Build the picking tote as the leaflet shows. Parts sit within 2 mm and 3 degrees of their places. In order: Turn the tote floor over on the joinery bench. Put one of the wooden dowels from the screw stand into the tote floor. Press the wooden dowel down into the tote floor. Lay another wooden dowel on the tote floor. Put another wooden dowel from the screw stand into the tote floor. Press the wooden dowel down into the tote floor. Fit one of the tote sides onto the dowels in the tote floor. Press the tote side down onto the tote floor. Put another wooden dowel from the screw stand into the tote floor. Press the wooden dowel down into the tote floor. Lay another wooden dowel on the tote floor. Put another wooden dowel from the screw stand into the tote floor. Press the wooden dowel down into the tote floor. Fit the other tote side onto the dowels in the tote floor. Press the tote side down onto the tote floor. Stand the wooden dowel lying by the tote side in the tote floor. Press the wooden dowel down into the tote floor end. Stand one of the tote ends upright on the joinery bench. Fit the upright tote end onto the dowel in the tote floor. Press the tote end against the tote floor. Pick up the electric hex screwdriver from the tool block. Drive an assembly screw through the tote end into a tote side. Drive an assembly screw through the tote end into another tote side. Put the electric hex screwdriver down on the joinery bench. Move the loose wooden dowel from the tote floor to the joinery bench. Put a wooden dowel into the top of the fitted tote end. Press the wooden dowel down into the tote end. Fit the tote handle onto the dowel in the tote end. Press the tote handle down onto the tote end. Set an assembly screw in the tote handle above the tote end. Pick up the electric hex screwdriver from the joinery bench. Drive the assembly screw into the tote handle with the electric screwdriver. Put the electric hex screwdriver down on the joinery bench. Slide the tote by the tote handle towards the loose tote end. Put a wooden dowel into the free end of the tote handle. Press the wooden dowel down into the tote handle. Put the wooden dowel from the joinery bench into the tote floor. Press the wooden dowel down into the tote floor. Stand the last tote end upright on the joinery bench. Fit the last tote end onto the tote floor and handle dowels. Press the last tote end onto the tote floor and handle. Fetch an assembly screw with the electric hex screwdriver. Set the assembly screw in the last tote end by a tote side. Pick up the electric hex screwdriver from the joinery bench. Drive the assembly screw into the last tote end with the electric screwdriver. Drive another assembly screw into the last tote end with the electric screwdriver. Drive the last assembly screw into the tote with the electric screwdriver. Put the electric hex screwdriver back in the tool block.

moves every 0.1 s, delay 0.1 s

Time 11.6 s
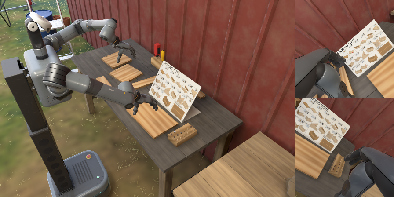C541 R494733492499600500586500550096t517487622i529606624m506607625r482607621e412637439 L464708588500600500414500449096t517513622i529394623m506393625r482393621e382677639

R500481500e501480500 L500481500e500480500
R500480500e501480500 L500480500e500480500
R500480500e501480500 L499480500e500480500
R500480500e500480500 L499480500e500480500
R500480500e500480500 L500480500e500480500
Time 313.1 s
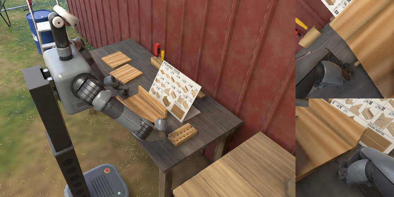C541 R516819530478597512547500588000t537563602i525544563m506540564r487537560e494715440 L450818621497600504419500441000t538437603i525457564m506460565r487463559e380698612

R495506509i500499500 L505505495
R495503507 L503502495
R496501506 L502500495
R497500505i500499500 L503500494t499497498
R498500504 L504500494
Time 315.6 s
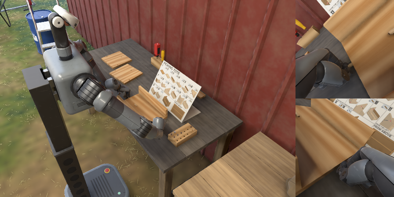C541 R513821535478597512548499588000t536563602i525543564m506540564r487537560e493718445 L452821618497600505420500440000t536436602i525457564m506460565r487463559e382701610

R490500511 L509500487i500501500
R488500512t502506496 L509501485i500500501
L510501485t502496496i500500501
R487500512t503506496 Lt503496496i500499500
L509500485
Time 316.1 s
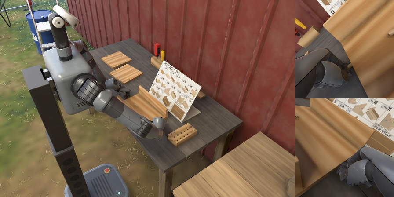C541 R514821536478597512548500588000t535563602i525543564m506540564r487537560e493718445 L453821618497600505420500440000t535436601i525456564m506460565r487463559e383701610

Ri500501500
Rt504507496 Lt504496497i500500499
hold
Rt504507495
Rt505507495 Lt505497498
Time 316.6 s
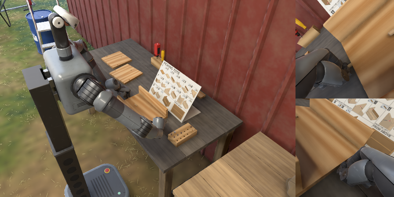C541 R514821536478597513549499587000t535564602i525544564m506540564r487537560e493718445 L453821618497600505420500439000t535435601i525454563m506460565r487463559e383701610

hold
hold
R486500513 L510500483
R485500514t505507495 Lt505497498
L511500482i500500499
R484500515t505508495 Lt506498498i500500499
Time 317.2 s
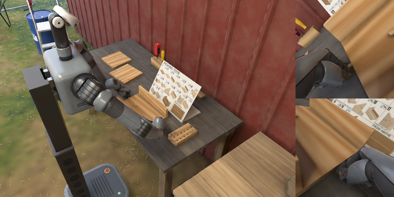C541 R514821536479597513549499587000t536564602i525544564m506540564r487537560e493718445 L453820618497600505421500439000t536435602i525454563m506460565r487463559e383701610

L512501481t506498497i500501500
R484500516 Li500501500
R500500500500500500500 L500500500500500500500
Rt505508494
hold
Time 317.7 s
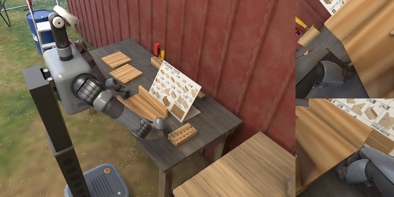C541 R514821535478597514550499587000t540566601i525544564m506540564r487537560e492718444 L452821619497600504421500438000t540435600i525454563m506460565r487463559e382701610

Rt500506495 Lt502499499
Lt501499500
Rt499505496 Lt500499500
hold
Rt499504496 Lt500500501i500501500
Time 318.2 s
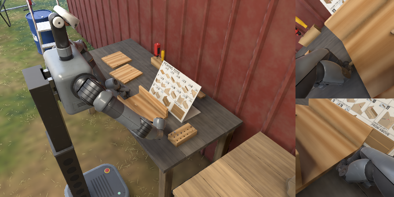C541 R515821535479597513549499587000t540568600i525544564m506540564r487537560e492718444 L452821619497600505421500438000t540434600i525454563m506460565r487463559e382701610

Rt499504496 Lt501500500
Rt500503496
R497498504t499502496 Lt500500501
R496498505t499502497 L503499496t499500500i500501500
R494498507t499501498 L504499494
R492498509 L505500491t499500500
R490498511t499502499 L507500489t499500500
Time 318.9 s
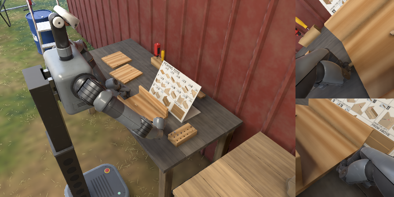C541 R515821535479597513550500587000t538566600i525544564m506540564r487537560e493718445 L453820619497600505421500438000t538435602i525455563m506460565r487463559e382701610

R489498513t499502499 L508500487
R487499515t500502499 L510500485
R485500516t501503499 L512500482
R483500518 L513500479
R481501520 L515501477t504498498e512503498
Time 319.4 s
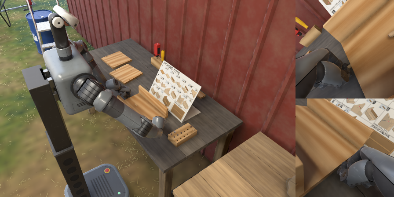C541 R514821537480597513551499586000t534563601i525544564m506540564r487537560e493717446 L453820618497600506422501437000t533437603i525455563m506460565r487463559e383702610

R480502520t503505498 L515501477
R501501500500500500500 L501501501500500500500t507497497
Rt505506497 L500501501t508496496
R499501502t504507496 Lt506496496
Rt504507496 Lt503496497
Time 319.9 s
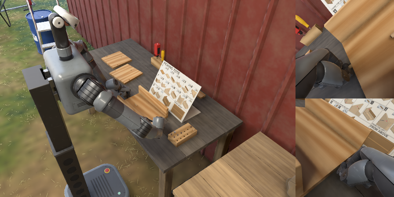C541 R515821537480597514552498586000t535563603i525545564m506540564r487537560e492718445 L453820618497600505423501436000t537437602i525455563m506460565r487463559e383702610

hold
Lt502496497
Rt502506495 Li500501500
Rt502506495
R495499502500498501500 L502498498499502500500
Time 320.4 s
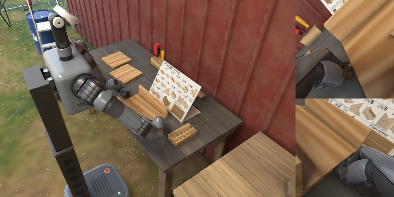C541 R516821537480597514552498585000t538564603i525545564m506540564r487537560e493718445 L453821619496600506423501436000t538435601i525455563m506460565r487463559e383702610

R494499497500497501500t501506495 L498496501499503500500t501497498
R497496491499497501500 L494493506499503500500
R504491485 L491490512499502500500
R509490486500499500500 L490492513t499499500
R505495493t499498500 L495496505t498501500
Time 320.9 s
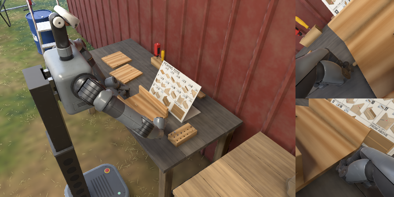C541 R516819533479597512549500587000t540567600i525545564m506540564r487537560e495715442 L451818622497600505421500439000t539434601i525455563m506460565r487463559e380699611

Rt499497501 L499499501t498501500
Rt499497501 Lt498500500i500501500
Rt498499501i500499500
Ri500499500
R498496498 L501499498499499500500
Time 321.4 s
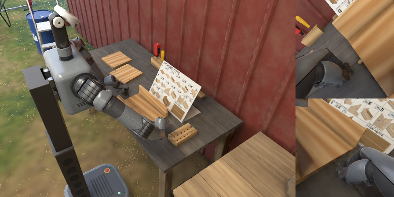C541 R517818531478597512549500587000t539564602i525544564m506540564r487537560e495714441 L450817623497600505421500439000t538436602i525456563m506460565r487463559e379698612

R490480492 L507492493495495500500
R480463484 L514485487491489499500e509488505
R475456479t499501500i500499500 L517482484489487499500
R474455478 L517483483489487499500
R474456479i500499500 L516483484489487499500
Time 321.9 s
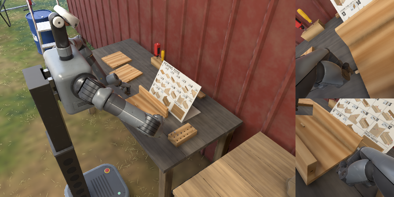C541 R510804525479597512549499587000t538563602i525543564m506540564r487537560e502700432 L455812618498600492430493429000t538437602i525456563m506460565r487463559e382694614

R473455480t499502499e508454481 L516483484488486499500
R473455480i500499500e504454481 L516483484488486499500
R476458481e499460482 L517482483488487499500
R485475488e498476489 L517482483489487499500
R495492496 L517483483489487499500
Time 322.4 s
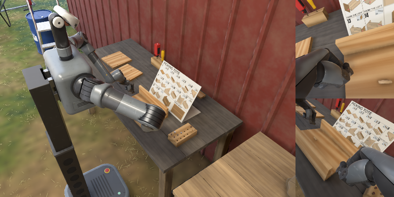C541 R496780514479597513549499587000t538563603i525542564m506540564r487537560e505675420 L464802608505595470449477417000t538437602i525456563m506460565r487463559e385688615

L517484484488487499500
L517484484488487499500e508492502
L516483484489487499500
L515483483489487499500
L516483483488487499500
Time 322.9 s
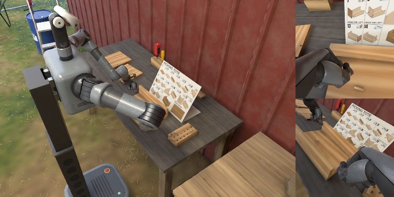C541 R495778513478597512549500587000t538563603i525542564m506540564r487537560e505673419 L474793598517587453470459414000t538437602i525456563m506460565r487463559e389685616

L516484482488487499500
L516484482488486499500
L517484483489487499500
L517483483489487499500e506496500
L515484483489488499500
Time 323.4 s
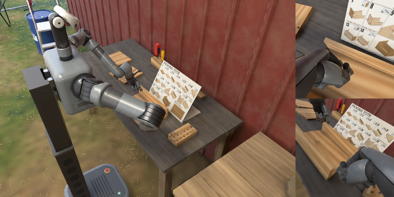C541 R495778513478597512549500587000t538563603i525542564m506540564r487537560e505673420 L485782588534573441492439421000t538437602i525456563m506460565r487463559e392684616

L509491490493492500500
L502497497
hold
hold
hold
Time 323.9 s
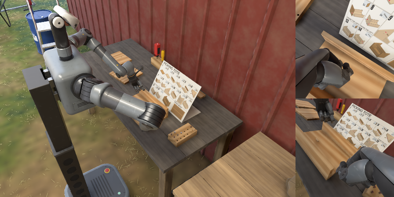C541 R495778513478597512549500587000t538563603i525542564m506540564r487537560e505673420 L488778584540568439500433426000t538437602i525456563m506460565r487463559e393683616

hold
B500500501
B500500506
L500500500 B500500513
B500500520
L499500501 B500500527
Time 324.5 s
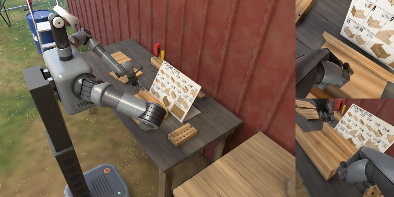C541 R494778514478597512547500588000t538563603i525542564m506540564r487537560e506673421 L486778585541568439501433426000t538437602i525456563m506460565r487463559e391683616

B500500533
R499500501 B500500538
B500500543
R500500501 B500500549
L499500501 B500500554
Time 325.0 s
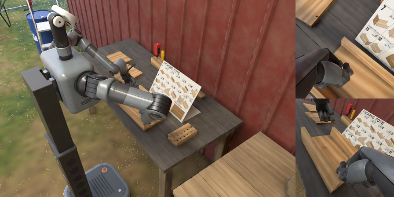C541 R490778527477597509536500593000t538563603i525542564m506540564r487537560e514674437 L473779597549568445510433427000t538437602i525456563m506460565r487463559e375683615

B500500559
B500500564
B500500568
B500500571
B500500575
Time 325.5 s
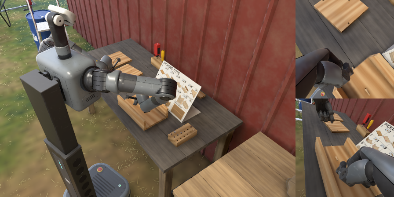C541 R478778549475597503513500599000t538563603i525542564m506540564r487537560e523674466 L446779612560568458527433431000t538437602i525456563m506460565r487463559e346683607

R499499500 B500500578
B500500581
L499500500 B500500583
B500500583
B500500584
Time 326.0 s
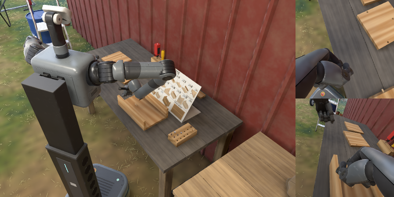C541 R456778571476597496484500599000t538563603i525542564m506540564r487537560e523673505 L407779622570568477546433442000t538437602i525456563m506460565r487463559e313683588

B500500585
B500500586
B500500585
B500500583
B500500582
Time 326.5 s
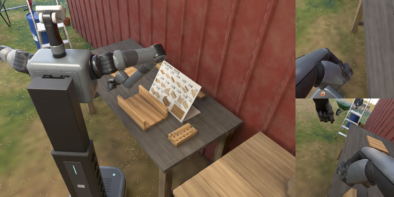C541 R427778587478597488453500588000t538563603i525542564m506540564r487537560e511673545 L363779619574568500562433459000t538437602i525456563m506460565r487463559e285683557

B500500580
B500500577
B500500574
B500500570
B500500566
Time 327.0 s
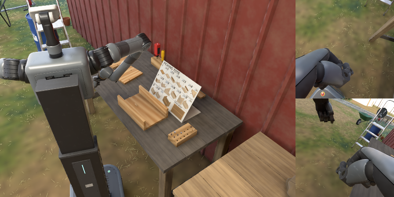C541 R396778592482597483429500571000t538563603i525542564m506540564r487537560e489673577 L326779605570568522571433479000t538437602i525456563m506460565r487463559e270683522

B500500562
R501500500 B500500557
L501499500 B500500551
B500500546
L501500501 B500500540
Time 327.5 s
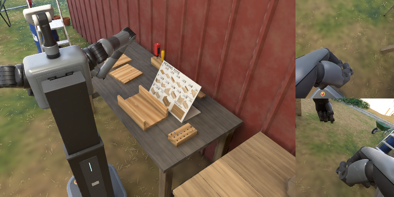C541 R372778590487597479415500553000t538563603i525542564m506540564r487537560e466673596 L301779586563568537574433496000t538437602i525456563m506460565r487463559e265683493

B500500535
R501500500 B500500529
B500500522
B500500516
R501500500 L501500501 B500500509
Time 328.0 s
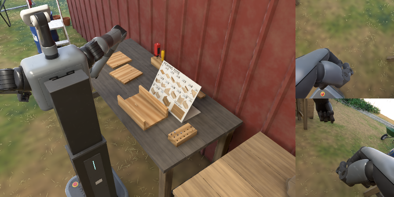C541 R359778587490597478409500542000t538563603i525542564m506540564r487537560e452673605 L289779574558568545574433505000t538437602i525456563m506460565r487463559e265683477

hold
B503500495
L501499500 B508500487
B513500477
R500501502 B517500468
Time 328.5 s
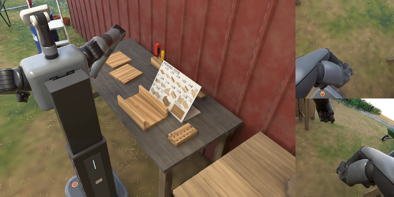C541 R359778587490597478409500541000t538563603i525542564m506540564r487537560e451673606 L289778575558568546574433505000t538437602i525456563m506460565r487463559e264684478

L500501503 B522499460
B527499452
B531499447
B534498441
B537498435
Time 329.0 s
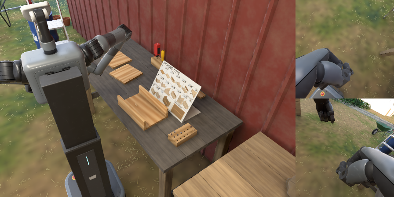C541 R369778605486597480418500557000t538563603i525542564m506540564r487537560e465673606 L298778605565568534574433492000t538437602i525456563m506460565r487463559e256684519

R501500501 L501500501 B540497430
B543497426
B545497423
B547496421
L501500500 B548496418
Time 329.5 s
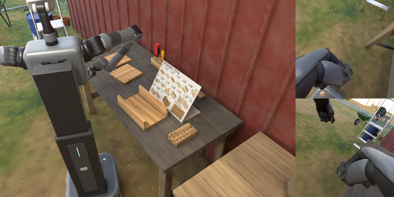C541 R388778625481597484434500575000t538563603i525542564m506540564r487537560e480673603 L319778643572568517570433474000t538437602i525456563m506460565r487463559e257684564

B548496418
B547496421
B546496422
B545496424
B544497427
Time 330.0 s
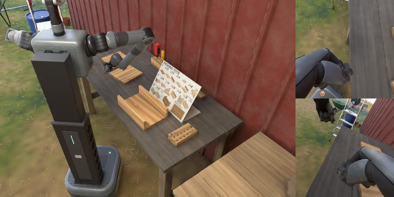C541 R419778643477597490461500592000t538563603i525542564m506540564r487537560e499673593 L359779681573568494558433454000t538437602i525456563m506460565r487463559e276684626

B541497432
B538497435
R500500499 B535497440
B531498448
L499499499 B527498456
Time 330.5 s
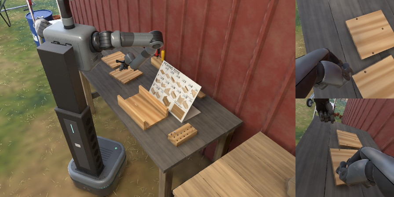C541 R448778650475597497487500599000t538563603i525542564m506540564r487537560e513673581 L400779703569568475544433441000t538437602i525456563m506460565r487463559e305684671

B523498462
R498499500 B519499469
B514499478
B509499485
L498499499 B504499491
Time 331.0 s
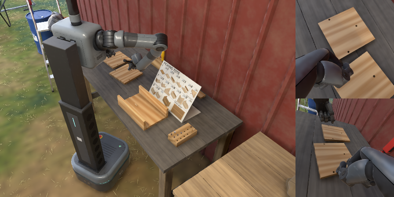C541 R464778651475597500500500600000t538563603i525542564m506540564r487537560e518673574 L423779710565568466536433435000t538437602i525456563m506460565r487463559e325684691

R498499499
L498499499
hold
hold
hold
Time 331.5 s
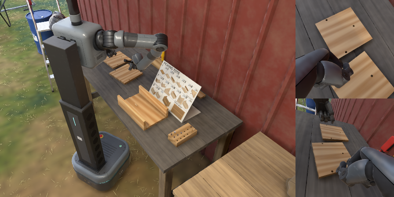C541 R465778651475597501501500600000t538563603i525542564m506540564r487537560e519674574 L425778710565568465535433435000t538437602i525456563m506460565r487463559e327684693

hold
hold
hold
B500500500
Lt503498500i499503511m500501503
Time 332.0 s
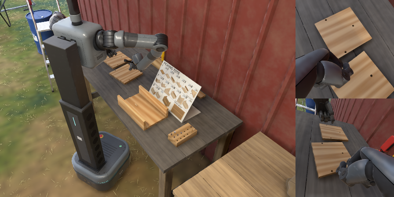C541 R465778651475597501502500600000t538563603i525542564m506540564r487537560e519674573 L425779710565568465535433434000t538437602i525456563m506460565r487463559e327684693

Lt513489495i500491539m500499526r500502512
Lt521477487i503447554m500465557r500485547
Lt518469478i508406526m500407546r495435558
Lt506470476i508415496m500391507r491399528
Lt498481483r492410490
